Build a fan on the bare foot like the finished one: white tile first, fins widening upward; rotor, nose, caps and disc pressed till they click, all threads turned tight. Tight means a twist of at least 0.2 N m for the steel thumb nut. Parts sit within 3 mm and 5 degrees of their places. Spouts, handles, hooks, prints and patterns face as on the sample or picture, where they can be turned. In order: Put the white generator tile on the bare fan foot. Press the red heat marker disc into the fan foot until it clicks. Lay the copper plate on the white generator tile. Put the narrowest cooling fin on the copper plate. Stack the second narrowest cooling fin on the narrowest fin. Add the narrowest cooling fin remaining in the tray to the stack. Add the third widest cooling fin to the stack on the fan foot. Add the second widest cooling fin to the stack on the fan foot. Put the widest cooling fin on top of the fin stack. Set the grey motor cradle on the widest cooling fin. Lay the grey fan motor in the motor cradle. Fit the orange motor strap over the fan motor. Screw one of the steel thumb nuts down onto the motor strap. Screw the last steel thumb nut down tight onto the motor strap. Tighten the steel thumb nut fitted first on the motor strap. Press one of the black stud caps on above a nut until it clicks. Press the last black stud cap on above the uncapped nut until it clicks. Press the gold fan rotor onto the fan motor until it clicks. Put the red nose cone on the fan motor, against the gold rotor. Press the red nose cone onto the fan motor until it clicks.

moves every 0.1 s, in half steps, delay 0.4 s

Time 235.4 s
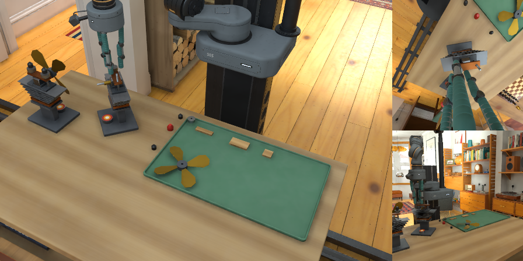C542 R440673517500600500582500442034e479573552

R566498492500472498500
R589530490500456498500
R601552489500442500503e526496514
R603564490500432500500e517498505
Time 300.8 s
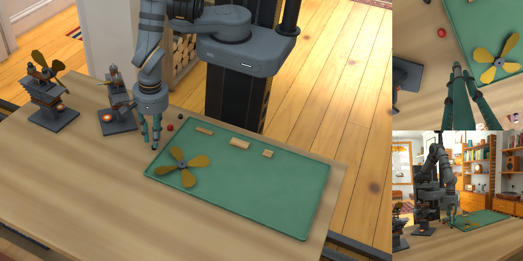C542 R473715478500600500599500487027e482591509

hold
hold
R502504500
R502510500
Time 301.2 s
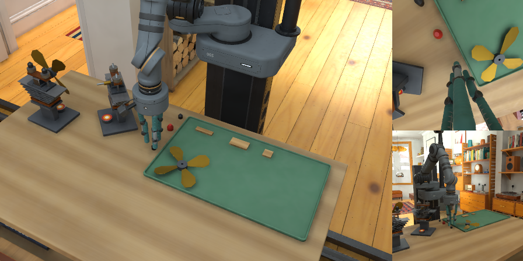C542 R473715478500600500598500481027e482592508

R500512500
R500512500
R500510500
R500510500
R500512500
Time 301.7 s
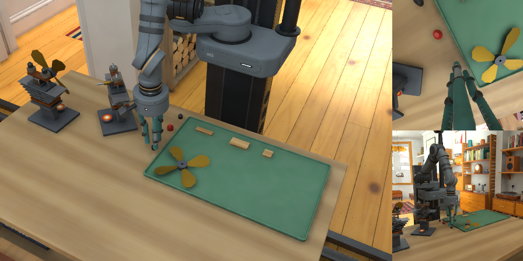C542 R473716478500600500598500481027e482592508

R500512500
R500510500
R500510500
R500510500
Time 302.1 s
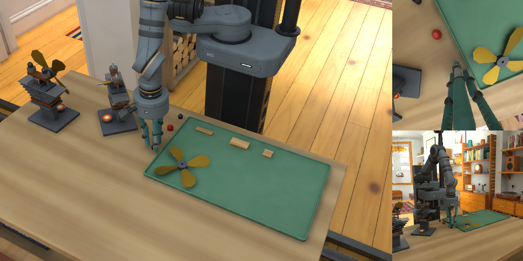C542 R473719478500600500598500481027e481594506

R500500500
hold
hold
hold
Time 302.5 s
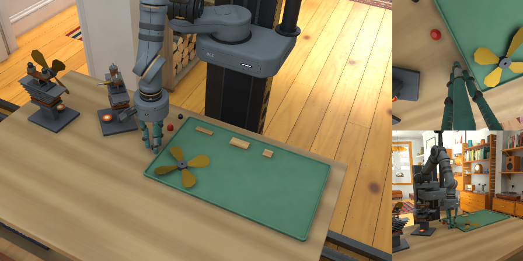C542 R473721478500600500598500481026e481595505

hold
hold
R500500500500500500481
hold
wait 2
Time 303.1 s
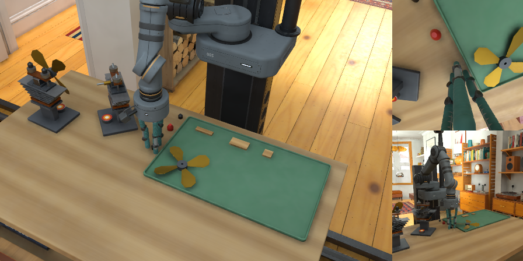C542 R473721478500600500598500481027e481595505

hold
hold
hold
hold
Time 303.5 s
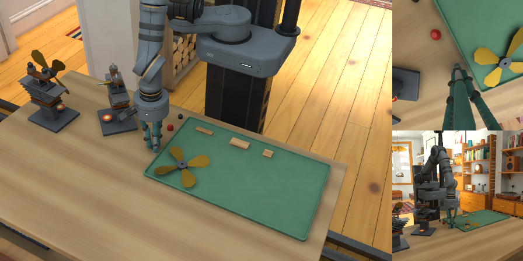C542 R473721478500600500598500481015e481595505

hold
hold
R500484500
R500466500
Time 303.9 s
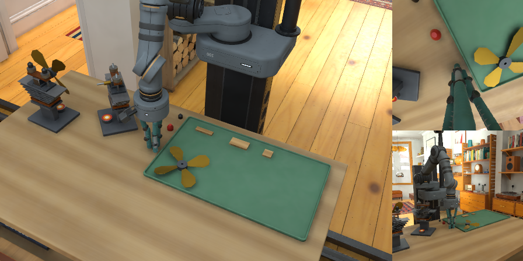C542 R473721478500600500598500481014e481595505

R497438504500496498500
R493410507500492498500
R485392516500486500500
R478384527502480500500
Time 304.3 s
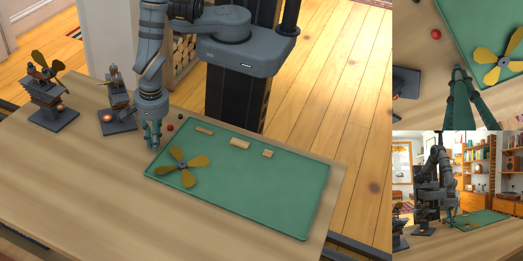C542 R473718478500600500598500481014e481594506

R468384539502476498500
R460390546502474498500
R453398555502474498500
R446406562502472500500
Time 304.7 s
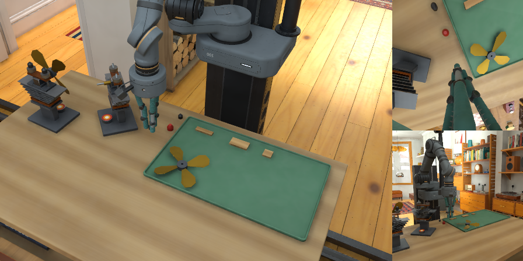C542 R471698480500600499599500490014e483583518

R440416572500472500500
R435426577502474500500
R433446577502478498500
R436466573502482498500
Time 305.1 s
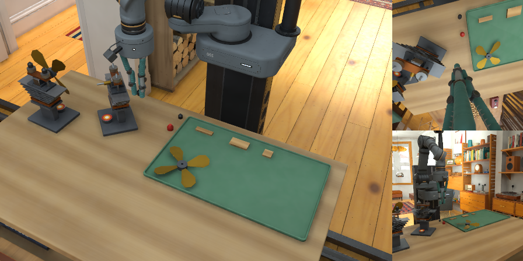C542 R462674491500600499600500509014e484574537

R446488562502488500500
R458504550502492502500
R471510532
R483510518500498500500e488504512
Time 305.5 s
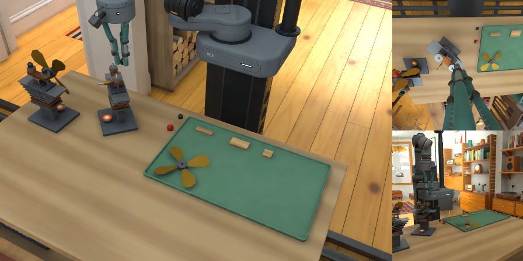C542 R448660508501600499596500528014e484572551

R493506509500498500500
hold
hold
hold
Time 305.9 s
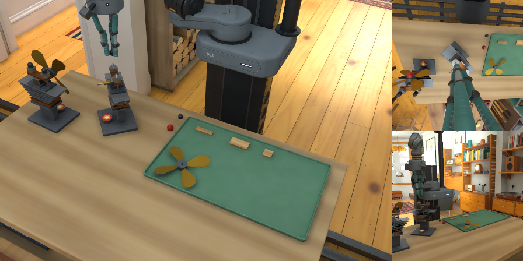C542 R440661518500600500594500533014e481572557

hold
hold
hold
hold
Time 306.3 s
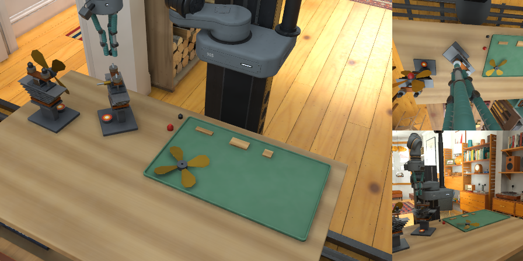C542 R440661518500600500594500533014e481572557

R500504500
R500510498
R500512498
R500512498
R500510500
R500510500
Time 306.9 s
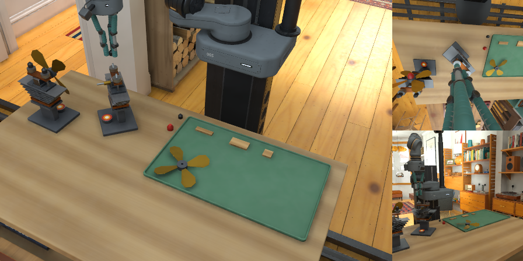C542 R439662518500600500594500533014e481573557

R500510498
R498512498
R500512500
R500510500
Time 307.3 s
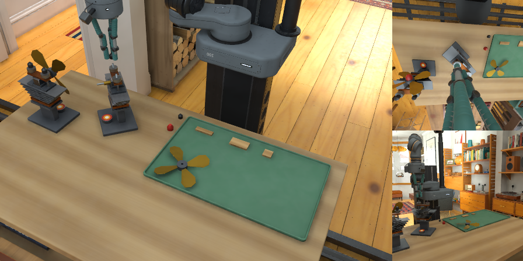C542 R440664518500600500594500533014e480573556

R500510500
R500512500
R500512500
R500510500
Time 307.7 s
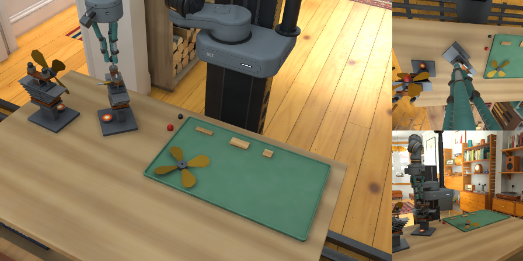C542 R439667518500600500594500533014e479573556

R500500500
hold
hold
hold
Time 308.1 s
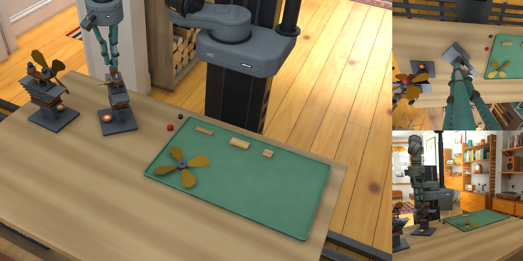C542 R439669517500600500594500533014e479573555

hold
hold
R500502500
R500506500
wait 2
R500506500
R500510500
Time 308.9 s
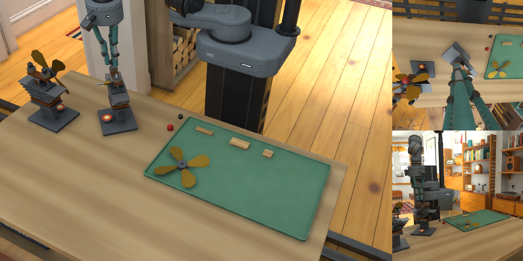C542 R439669518500600500594500533014e479573555

R500514500
R500518502
R500522502
R500524500
R500524500
R500524502
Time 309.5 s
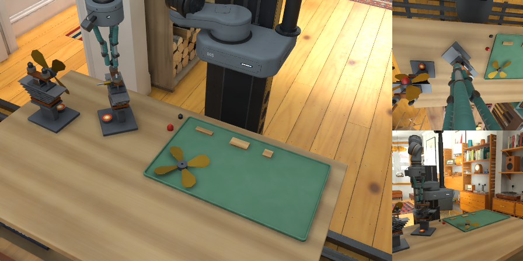C542 R439669517500600500594500533014e479573555

hold
hold
R500512500
R500502500502500498511
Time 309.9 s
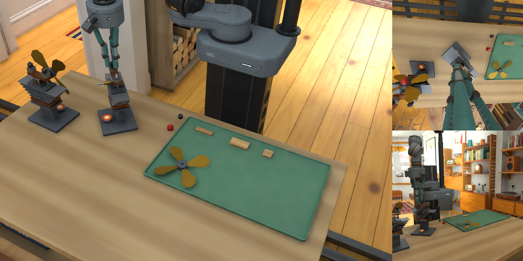C542 R439671517499600499594501533014e478573555

R500500500
hold
hold
hold
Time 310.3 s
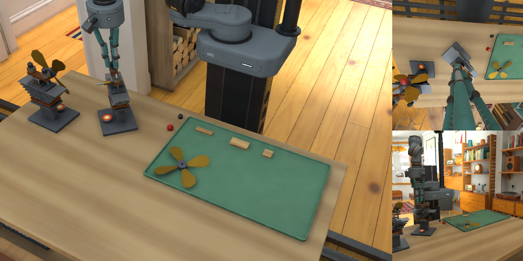C542 R439671517500600500594500533015e479574555

hold
R500484500
R502468500
R510458500500494500500
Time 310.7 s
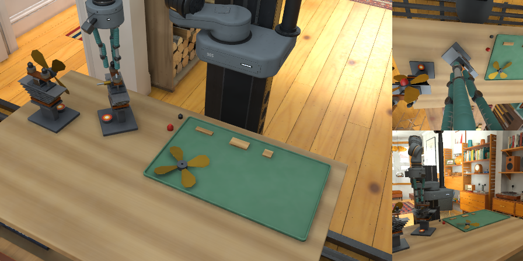C542 R440671518500600500594500534025e478574555

R526462500500488500500
R553490500500476500500
R579526500500462500500
R593556500500448500500
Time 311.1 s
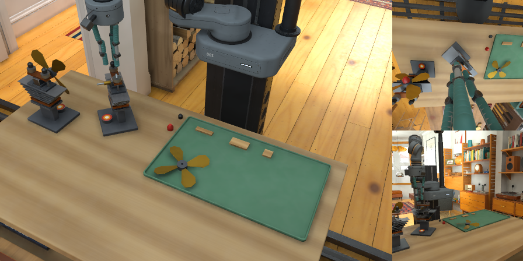C542 R440667517500600500594500534025e480573556

R597576499500436498500
R595586501500428498500
R591588500500424498500
R589592502500424498500e498514463
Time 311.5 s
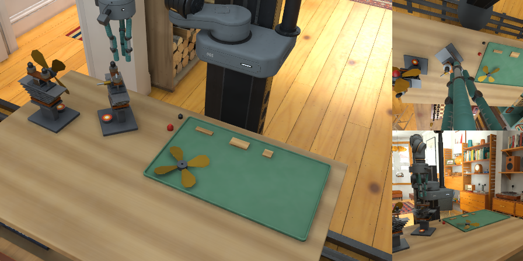C542 R451665517499600500586501550025e487571560

R585592501500428498500e500524449
R581594502498436498500e515536440
R567588498498450498500e523542443
R549574499499466496500e520544452
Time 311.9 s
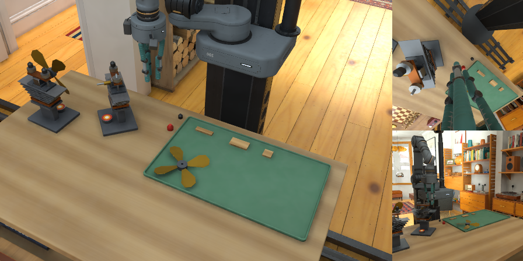C542 R474686517499600501542500591025e489572555

R531560499499478496500e513538466
R514542498498490498500e506528473
R504528499
hold
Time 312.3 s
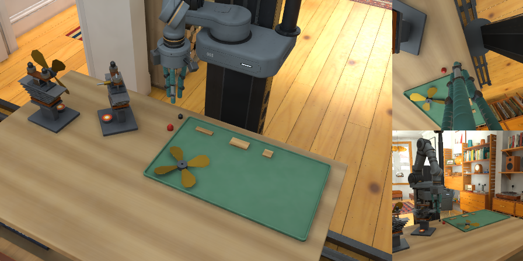C542 R489704517499600501503499600025e493578544

R500504500
hold
hold
hold
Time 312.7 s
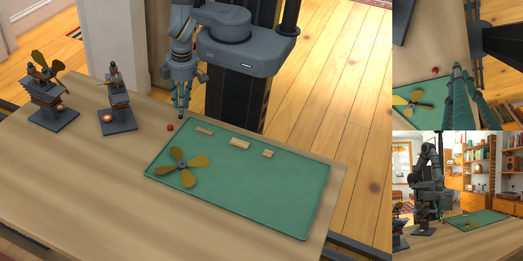C542 R493714517500600501493499600025e495585537

R498500498
R497504495
R495508495
R496510497
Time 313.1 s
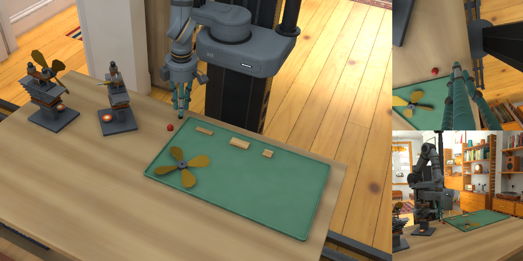C542 R493714517500600501493499600025e495585537

R500510500
R500510500498500500500
R500510500
R500512500
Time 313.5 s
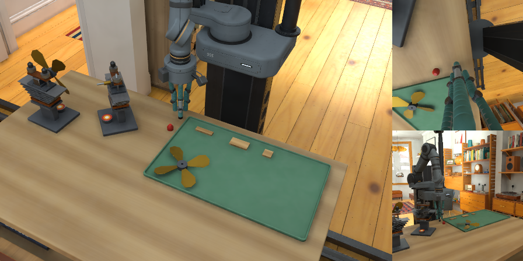C542 R492715516500600501493499600025e494586536

R500512500
R500512500
R500510500
R500510500
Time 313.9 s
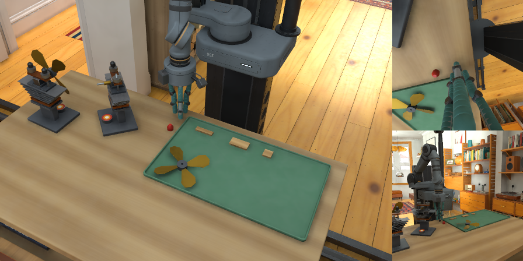C542 R492718516500600500493500600025e494587535

R500510500
R500512500
R500508500
R500500500
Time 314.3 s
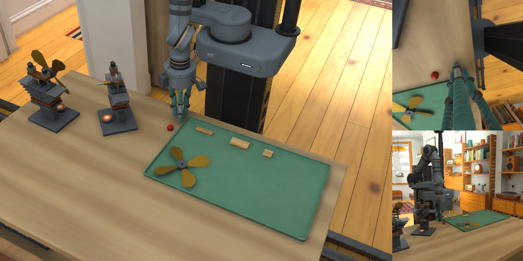C542 R492720516500600500493500600025e494590532

hold
hold
hold
hold
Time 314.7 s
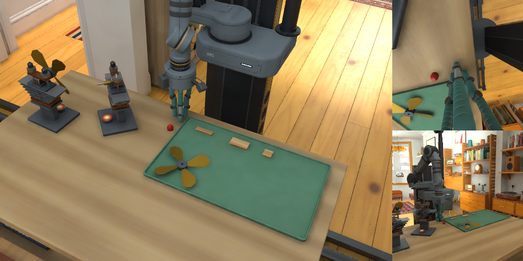C542 R492721516500600499493501600025e494590532

hold
R500500500500500500482
hold
hold
hold
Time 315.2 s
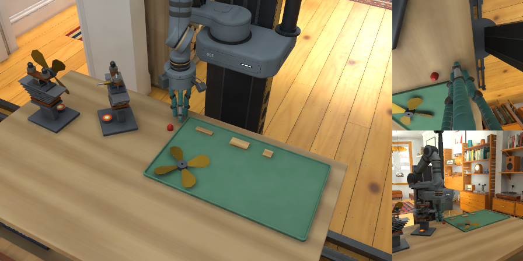C542 R492721516500600500493500600025e494590532

hold
hold
hold
hold
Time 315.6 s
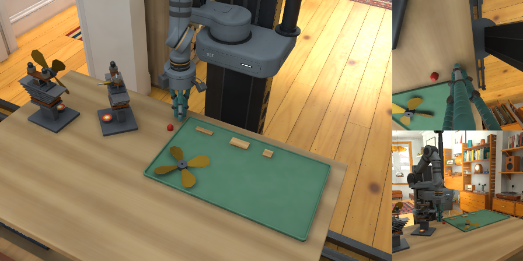C542 R492721516500600500493500600015e494590532

hold
hold
R500484500
R498462500
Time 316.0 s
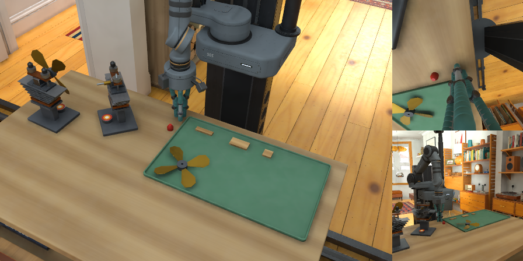C542 R492721516500600500493500600014e494590532

R490434498
R477410494
R455396487
R436392482
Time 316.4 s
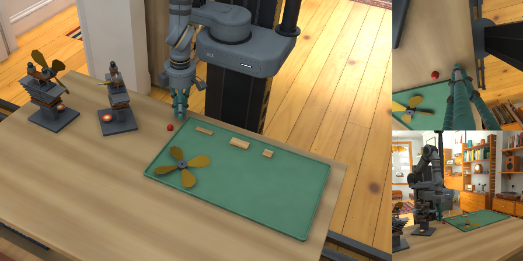C542 R492718516500600499493501600014e494589533

R422398480
R414404479
R409408476
R407412475
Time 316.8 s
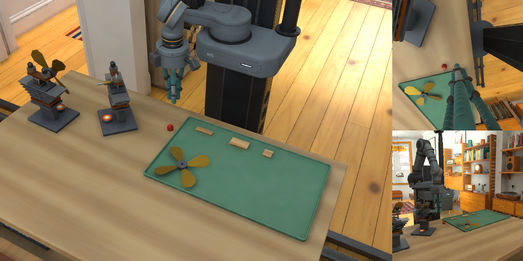C542 R485698514501600499493501600014e492578547

R409422476
R413432476
R424448480
R440464485
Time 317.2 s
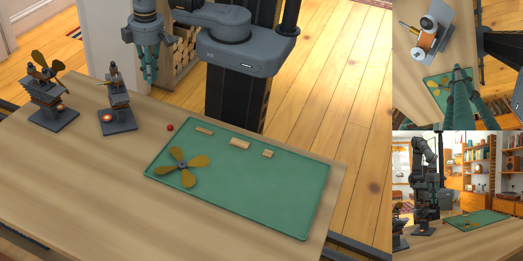C542 R466677510501600499493501600014e487573556

R457480489
R473490494
R488498496500498500500
hold
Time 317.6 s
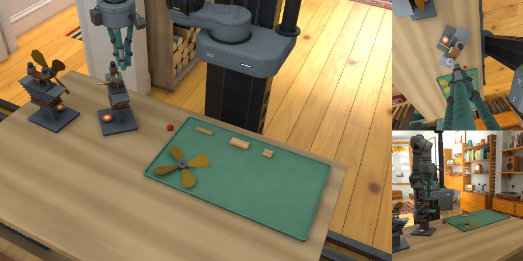C542 R449663506500600500493500600014e482574553

hold
R500500500
hold
hold
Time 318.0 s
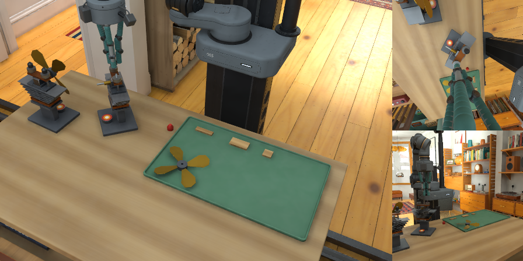C542 R444661504500600500492500600014e478575550

hold
R500502500
R500506498
R500510498
R502512498
R502512498
R500510498
R500510498
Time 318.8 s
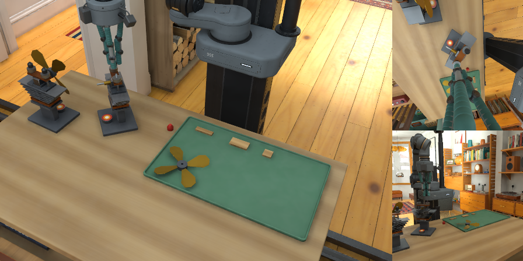C542 R444662504500600500492500600014e478575550

R500512500
R500512500
R500510500
R500510500
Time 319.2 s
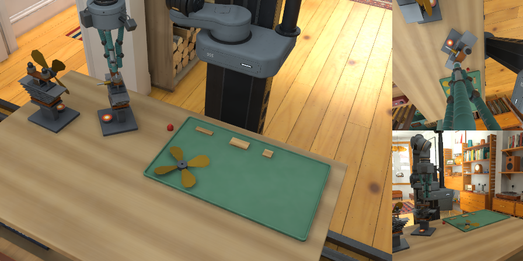C542 R444665504500600500492500600014e478576549

R500512500
R500512500
R500510500
R500500500
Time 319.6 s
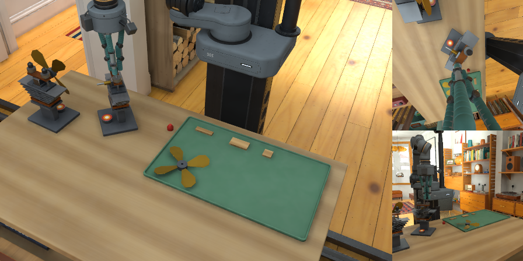C542 R444667504500600500492500600014e478576549

hold
hold
hold
hold
